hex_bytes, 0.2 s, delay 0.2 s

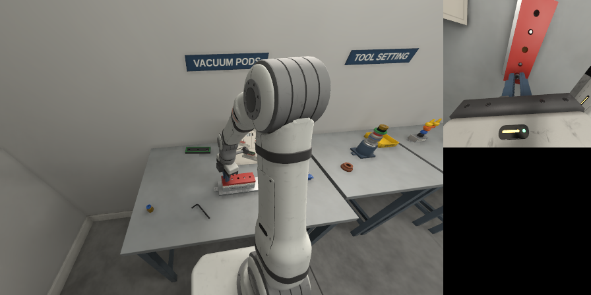R 23 601 457, -1 100 -1, 48 0 -88, 10. Base. Camera 691, 0 67 75, 100 0 0

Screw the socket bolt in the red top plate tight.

7FC8048017F8800A19FF0800800800
